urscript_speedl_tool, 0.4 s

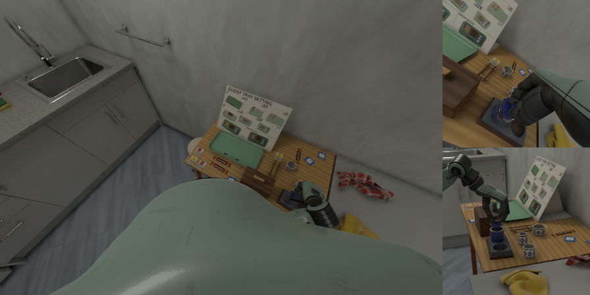R 372 736 176, 1 100 0, 56 0 83, 6, tips 19 42 148, 31 67 150, 8 66 150, -13 51 69. Base. Camera 858, 0 85 52, 100 0 0

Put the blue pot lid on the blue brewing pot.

speedl(in_tool([0.001, -0.001, 0.004, 0.00, 0.00, 0.00]), a=5)
rq_move(255)
set_thumb([0.003, 0.002, 0.000])
set_index([0.000, 0.000, 0.000])
set_middle([0.000, 0.000, 0.000])
set_ring([0.000, 0.000, 0.000])
set_base([0.000, 0.000, 0.000])
